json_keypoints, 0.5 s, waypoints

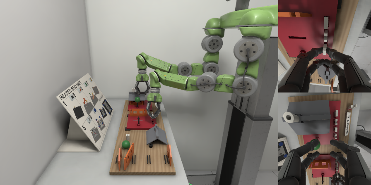R 543 -259 156, 0 0 -100, -100 6 0, 29, tips 18 -23 147, 18 22 147, -18 23 146, -18 -23 147. L 486 -9 81, 9 25 -96, -100 5 -8, 0, tips 18 6 145, 18 -6 146, -18 -5 146, -18 5 146. Base. Camera 596 978 582, -2 -94 -33, -100 2 -1
{"right": {"points": [543.2, -259.6, 276.2, 567.4, -261.0, 156.1, 518.2, -258.0, 156.3], "thumb": [18.4, -22.8, 146.6], "index": [18.4, 22.5, 146.6], "middle": [-18.4, 23.1, 146.3], "ring": [-18.4, -22.9, 146.9]}, "left": {"points": [475.6, -38.9, 196.5, 476.5, -8.5, 80.0, 496.4, -9.5, 81.6], "thumb": [18.5, 6.3, 145.4], "index": [18.4, -6.4, 146.1], "middle": [-18.4, -5.4, 145.6], "ring": [-18.4, 5.2, 145.7]}, "base": [0.0, 0.0, 0.000]}

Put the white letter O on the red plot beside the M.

{"right": {"points": [543.1, -259.0, 276.4, 567.2, -260.5, 156.3, 518.3, -257.6, 156.5], "thumb": [18.4, -22.9, 146.6], "index": [18.4, 22.6, 146.5], "middle": [-18.4, 23.2, 146.2], "ring": [-18.4, -22.8, 146.5]}, "left": {"points": [475.1, -38.8, 184.4, 476.5, -8.5, 67.9, 496.4, -9.5, 69.6], "thumb": [18.5, -5.6, 139.6], "index": [18.4, 11.1, 137.8], "middle": [-18.4, 12.5, 136.6], "ring": [-18.4, -12.8, 136.6]}, "base": [-0.4, -0.4, 0.000]}
